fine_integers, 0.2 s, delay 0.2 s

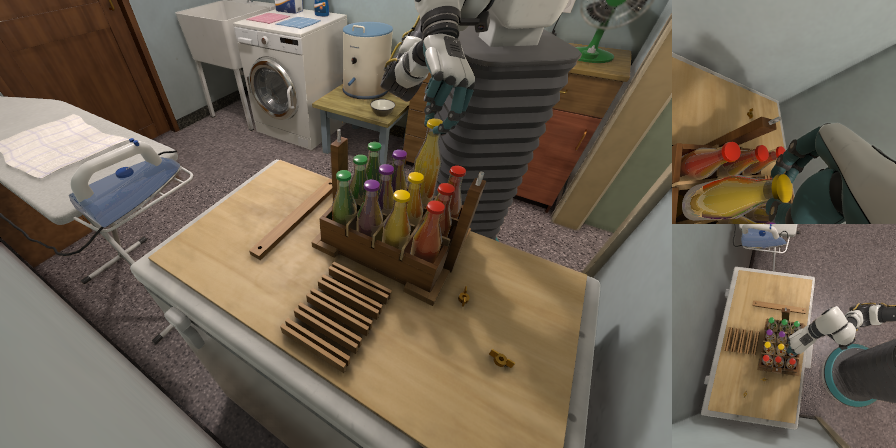R 505 -346 1135, 17 -25 -95, 94 33 9, 20, tips 14 28 124, 24 61 126, 6 64 125, -10 43 56, -22 42 50. Base. Camera 1053 -531 1425, -71 -1 -70, 2 100 -3
50501,-34607,113473,16647,23089,-1464,1991,1433,2784,12416,2351,6108,12551,630,6442,12485,-1002,4257,5569,-2179,4191,5042,0,0,0

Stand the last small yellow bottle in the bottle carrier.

50449,-34570,112390,16643,23093,-1466,528,1547,4551,11923,2190,5170,12251,562,5657,12188,-1056,4211,5580,-2137,4192,5034,3,-8,0
